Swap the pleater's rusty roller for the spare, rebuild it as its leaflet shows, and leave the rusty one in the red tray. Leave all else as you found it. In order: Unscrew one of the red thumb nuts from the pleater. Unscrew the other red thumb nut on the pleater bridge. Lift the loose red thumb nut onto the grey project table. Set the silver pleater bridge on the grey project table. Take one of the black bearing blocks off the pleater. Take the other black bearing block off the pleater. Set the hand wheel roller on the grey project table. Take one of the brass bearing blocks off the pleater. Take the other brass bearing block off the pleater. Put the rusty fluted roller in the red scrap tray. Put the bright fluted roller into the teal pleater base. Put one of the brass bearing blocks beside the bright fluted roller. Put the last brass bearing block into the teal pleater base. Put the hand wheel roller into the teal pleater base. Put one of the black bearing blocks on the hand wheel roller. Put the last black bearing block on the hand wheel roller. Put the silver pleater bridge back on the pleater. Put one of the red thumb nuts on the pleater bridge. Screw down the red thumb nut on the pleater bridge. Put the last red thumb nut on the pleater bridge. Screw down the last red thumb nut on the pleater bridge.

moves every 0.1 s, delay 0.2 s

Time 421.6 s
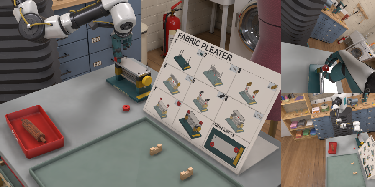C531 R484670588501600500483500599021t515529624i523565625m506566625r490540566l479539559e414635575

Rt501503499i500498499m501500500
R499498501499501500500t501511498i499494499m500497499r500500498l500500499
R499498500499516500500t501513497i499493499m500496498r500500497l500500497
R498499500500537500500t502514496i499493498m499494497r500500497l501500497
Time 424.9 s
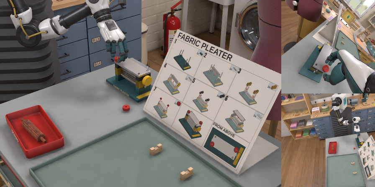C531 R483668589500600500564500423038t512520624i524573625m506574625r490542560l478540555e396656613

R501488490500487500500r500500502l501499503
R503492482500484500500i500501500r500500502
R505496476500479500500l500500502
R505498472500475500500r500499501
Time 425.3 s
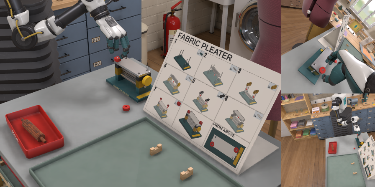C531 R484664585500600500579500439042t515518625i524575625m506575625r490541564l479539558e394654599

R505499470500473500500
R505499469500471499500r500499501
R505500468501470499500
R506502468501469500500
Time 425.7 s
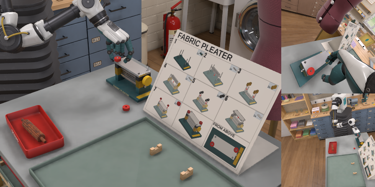C531 R486664574499600499594500467043t515518625i524575625m506576625r490541565l478539560e389645575

R507508468501471500500
R507518469501473499500
R506525470500475499500
R506528472500476499500
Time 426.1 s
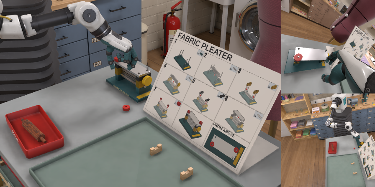C531 R489667559499600500599501516043t515518625i524576625m506576625r490540566l478539560e386621550

R505529473500476500500
R504526478500479499500
R503520483500483499500
R502513489499488500500
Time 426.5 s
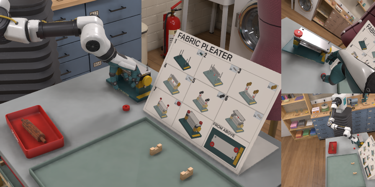C531 R492679546499600500587500550043t515518625i524576625m506576625r490540566l478539560e397625556

R501508494499492500500
R500503498499496500500
R499499500
hold
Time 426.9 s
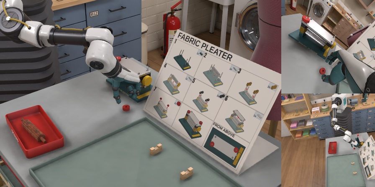C531 R493685542500600500578500562043t515518625i524576625m506576625r490540566l478539560e404625559

hold
hold
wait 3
R498498501
hold
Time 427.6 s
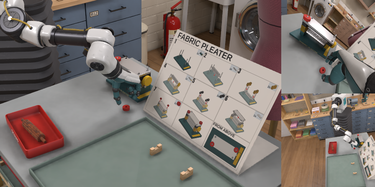C531 R493686541500600500578500563043t515518625i524576625m506576625r490540566l478539560e405625559

hold
hold
R499508501
R498517500
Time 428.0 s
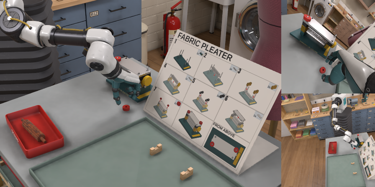C531 R492685541500600500578500563043t515518625i524576625m506576625r490540566l478539560e405625559

R499518500
R500512500t500507500i500495500m500494500
R499506501t500513500i500489500m500488500
Rt500513500i500489500m500488500
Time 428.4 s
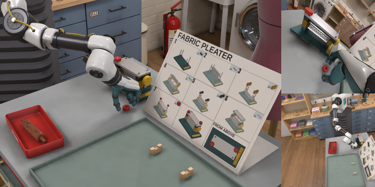C531 R492693541500600500578500563040t515519625i524574625m506574625r490540566l478539560e408627562

R499498502t500508500i500489500m500490500
Rt501504499i499499500m500498499l501500499
Rt501511496i499498499m500496497r500500497l501500498
Rt502519493i499496497m500494496l501500497
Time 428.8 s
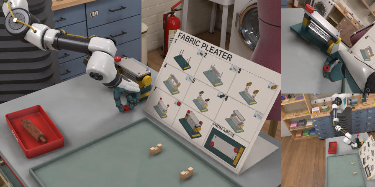C531 R492694541500600500578500563020t515529625i524563626m506564626r490540566l479539560e408627563

Rt501511496i499496498m500495497r500500497
Rm500494498r500500497l501500497
Rt500508498i499495499r500500497
Rr500500497l501500498
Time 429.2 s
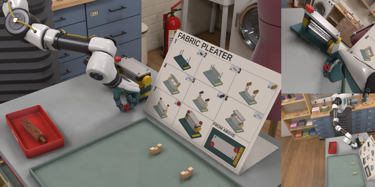C531 R492694541500600500578500563019t516532623i523565625m506565625r490540562l479539557e408627563

R499496501r500501497l500500498
R499488502
R500477503t500510497i500497499r500501497l500501498
R503465507
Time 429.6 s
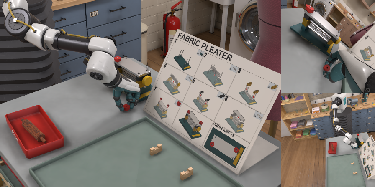C531 R492693541500600500578500563019t515531624i523564625m506564625r490541559l479539554e408627563

R505456512
R507451515r500501499l500501499
R509451517
R513455522l500501499
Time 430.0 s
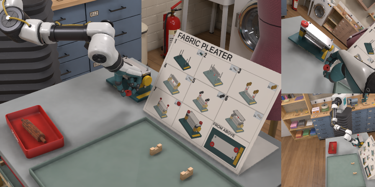C531 R494678544500600499578500563019t515531624i524564625m506565625r490541557l479540552e404624558

R517461527r499501499l500501499
R521472534
R523483538
R521498536
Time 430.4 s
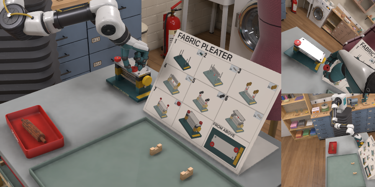C531 R501660554500600499578500563019t515531624i524564625m506565625r490542556l478541551e406622557

R517508529
R511511520
R506507512
R502502506500500499500
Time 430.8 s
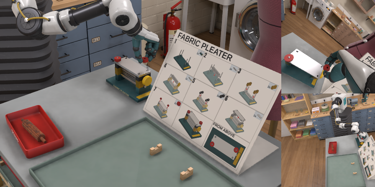C531 R509661568499600500578501563019t515531624i524565625m506565625r490543556l478542551e417629571

R500499503
hold
hold
hold
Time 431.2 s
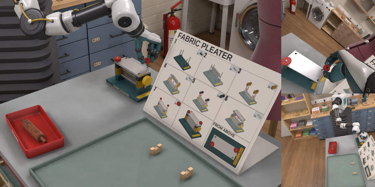C531 R510663570500600500578500563019t515531624i524565625m506565625r490543556l478542551e418630572

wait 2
R499503501501500500500
R499508500
R499509500t499509497
R499506501
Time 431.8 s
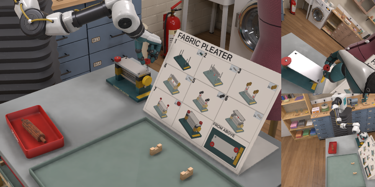C531 R511665570500600501578499563019t515531624i524565625m506565625r490543556l478542551e418630572

hold
R499500501t500510497
Rt500512496i499496499m500493497
Rt501514496i499495499m500492497
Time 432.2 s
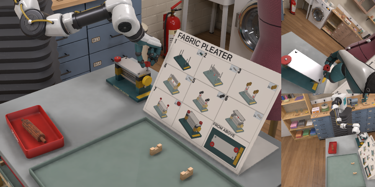C531 R511666570500600501578499563019t514531623i524564624m506565625r490543556l478542551e418630573

Rt501515496i499494499
R499496501m499491497
R499493501
R499493501t500512497i499496499m499492497r500501500
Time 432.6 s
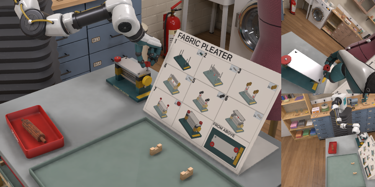C531 R511666570500600501578499563018t515531624i524564625m507564625r490543556l478542551e418630573

Rt500509498i499497499m500494498
hold
R499498501i500497499
hold
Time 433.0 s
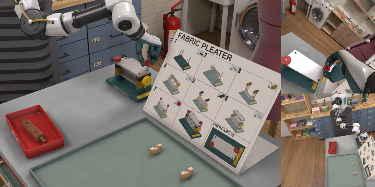C531 R511665570500600501578499563019t514531624i523564625m506564625r490543556l478542551e418630572

hold
R500500502500500501500t501511497i499496499m500492497
R500501502500500502500
R500502502
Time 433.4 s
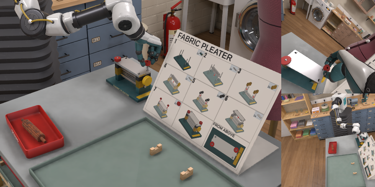C531 R511665570499600501578500563019t514531624i524564625m506564625r490543556l478542551e418630573

R499503501
R499502501
hold
hold
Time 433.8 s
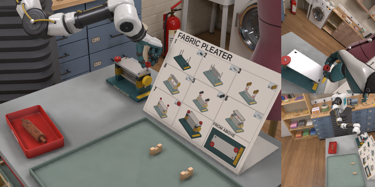C531 R511667570498600501578501563018t515531624i523564625m506564625r490543556l478542551e419630574

hold
R499499501499482499500t500512496i500495499
R500501501499464498500
R500501501500464498500t501513496
R500500501500470499500t501515496i499494499m500491497
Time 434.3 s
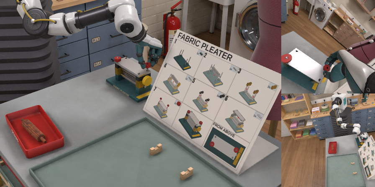C531 R511667570499600500565501576018t514531624i524564625m506564625r490543556l478542551e426626576

R499500501500473500500t501518494i499493498m499490496
R499500502500481500500t501518494
R499501502m499489496
R499501501499506500500m500490496
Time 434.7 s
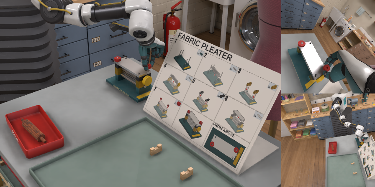C531 R511668570500600501526499596017t515531624i524563625m506564625r490543556l478542551e439615581

R499499501499518500500
R498498501499525500500
R498499501500527500500
R499499502500529500500
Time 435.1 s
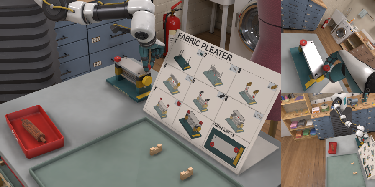C531 R511669570500600500534500594017t514531624i525563625m506563625r490543556l478542551e435619580

R499499502500536500500
R499499502500542499500
R499499502500546499500t503519494i498494498
R499499502500548500500
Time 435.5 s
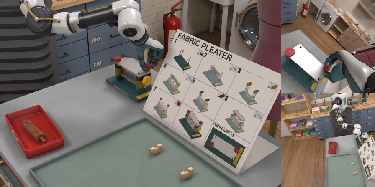C531 R511669570499600500577501564017t513531624i525562625m506563625r490543556l478542551e417632574

R499499502500549500500
R499499502499552500500
R499499502499554500500
R500499502499557500500t504518494
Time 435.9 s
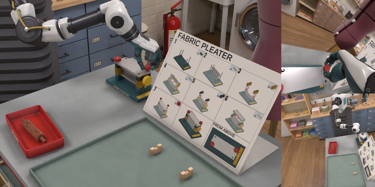C531 R511669570500600501600500508017t513531624i524562625m506564625r490543556l478542551e411640579

R500499501499560501500
R500499501499562501500
R500499501499561501500
R500499501499558501500
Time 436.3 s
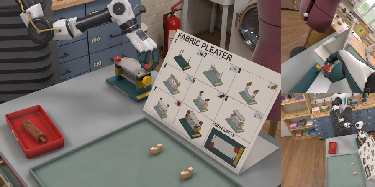C531 R511669570500600501573501431017t514531624i524563625m506564625r490543556l478542551e417645598

R500499501499555501500
R499498501499542501500
R499497501499521501500
Rt502509498i499497499m500495498
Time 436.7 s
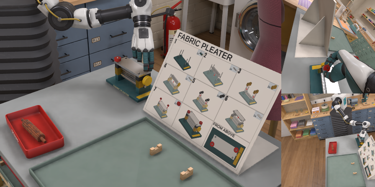C531 R511669570501600501488501401017t514531624i524563625m506564625r490543556l478542551e437632611

Rt500499500i500499500m500499500
R498497501500488500500t500498500i500502500m500502500
R498496501500469500500t500496500i500504500m500504500
R498495501500454500500t500494500i500506500m500506500r500499502l500499501
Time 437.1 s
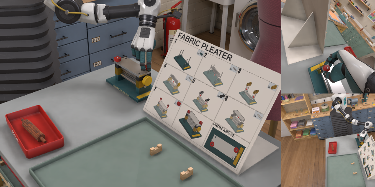C531 R512669570500600500479500402020t514529624i524563625m506565625r490543556l478542551e437632611

R498495501500446500500t501494500m500504500r500498505l501497503
R498496501500442499500t501497500r500499504l501498505
R498497500500440499500m501500500r500497504
R499498500500440500500r500498504l500500502
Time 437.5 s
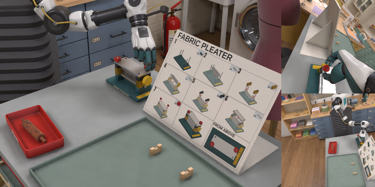C531 R511668570499600500547500412032t514523624i524569625m506570625r490542559l478539553e421643603

R499498501500442500500l500500502
R499498501501444499500r500500502
R499498501501447499500r500500502l501500502
R499498500501450500500
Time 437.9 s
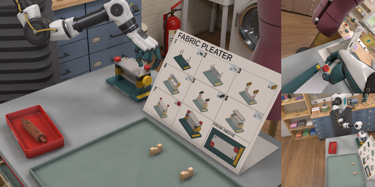C531 R511668570499600499598500479032t515523624i524570625m507570625r490540564l478539557e411642584

R500498500501452500500r500501502l500500502
R500497500502453500500
R500497500501453500500l500500501
R500498500501459500500
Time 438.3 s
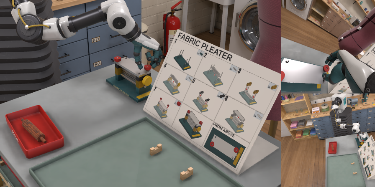C531 R511668570500600499586501551032t515523624i524570625m507570625r490540566l479539559e417632574

R500498501501468500500
R499498501500473500500
R499498501500473500500
R498499501500478500500t500511500i499491500m500490500
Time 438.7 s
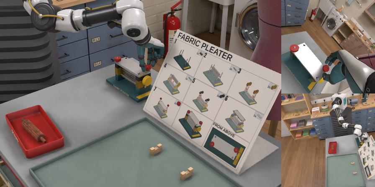C531 R511668570500600500550500586032t515523624i524570625m507570625r490540566l478539559e428624577

R498500503500489500500t501504499i499499500m500498499r500500499
Rt500502500i500499500m500497500r500500499
R498499501t500502500i500499500m500499500
R498499501t501510498i500494499m499494499r500500499l500500499
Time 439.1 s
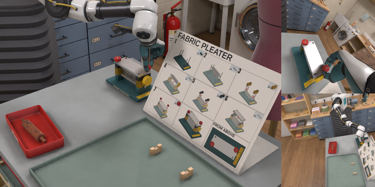C531 R512669570500600501523499597022t515528624i524565625m507565625r490540566l478539559e439615582

Rt502517495i499491498m499491497r500500497l501500497
Rt501513496i499494498m500493497
Rr500500497l501501497
Rm500494498r500500497l501501498
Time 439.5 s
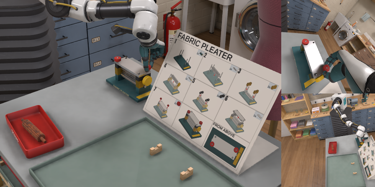C531 R511669570500600500523500597019t515530624i524564625m506564625r490540564l479539558e439614582

R497497502i499495499l500501498
Rr500500497l500500498
hold
Rr500501497l500501498
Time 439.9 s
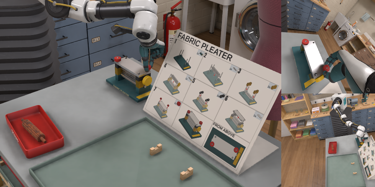C531 R511669570500600500523500597018t515530624i524564625m506563625r490540561l479540555e439615582

hold
hold
R498498501500510500500t501513496m500493497r500501498l500501499
R498498501500521500500t501515495i499494498m500492497
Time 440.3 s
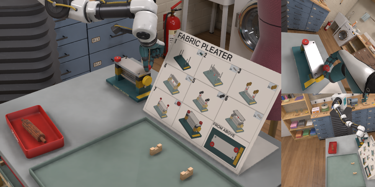C531 R511669570500600500523500597018t515530624i524563625m506563625r490541558l478541552e439615582

R497498502500526500500t501516495i499493498r500501499
R498498502500527500500t502518495i499492498m499491497r499501499l500500499
R498498502500532500500
R498498502500539500500t505518494
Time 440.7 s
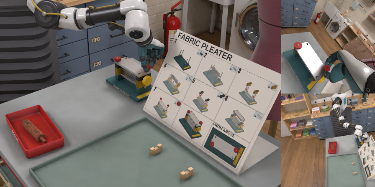C531 R511669570500600500551500586017t513531624i524563625m506563625r490542556l478542551e430624578

R498498502500545500500m500491496
R498498502500548500500
R499498502500548500500
R499498502499549500500
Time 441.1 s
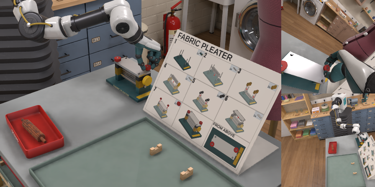C531 R511669570499600500590500543017t513532624i524563625m506564625r490543556l478542551e415633574

R499498502499552500500
R499498502499555500500
R499498502499559500500
R499498502499560501500t504516495i498491497m500490496
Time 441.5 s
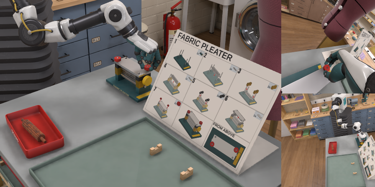C531 R511669570500600501596500471017t514532624i524564625m506564625r490543556l478542551e411643585

R500498502499560501500
R500498502499560501500
R500498502500558501500
R500498502500552502500
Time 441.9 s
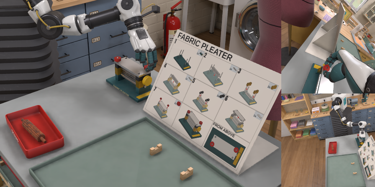C531 R511669570501600501538500408017t515532624i524563625m506563625r490543556l478542551e422643604

R499497502499534502500
Rt502514496i498493498m500493498
Rt501505499i499497499m500497499
R498497501500497500500t500499500i500501500m500501500
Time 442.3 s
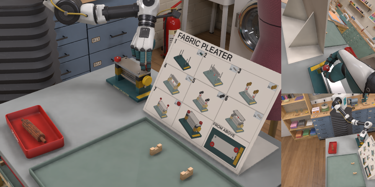C531 R511669570500600500478500402017t515531624i524563625m506563625r490543556l478542551e437631612

R499497502500481500500t500497500i500503500m500503500
R499496501500463500500t500495500i500504500m500505500
R498496501500450500500t500494500i500505500m500505500r500498503l500499501
R497496500500443500500i500503500r500498506l501498505
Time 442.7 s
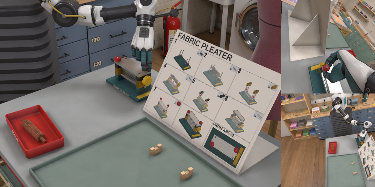C531 R511669570500600500505500400024t515528624i524567625m506567625r490543556l478542551e432637610

R498496500500440500500r500499504l501499504
R499497500500440500500r500501505l501499506
R499498501500441499500r500500505
R499498501501443499500l500499504
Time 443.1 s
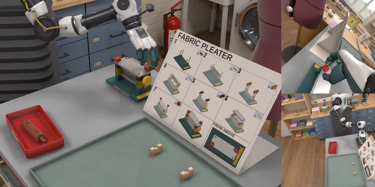C531 R511668570499600500572500430032t515524624i524570625m506570625r490541561l478540555e419644601

R499498501501446500500r500499503
R499498500501448500500
R500498500501451500500
R500497500502452500500l501500500
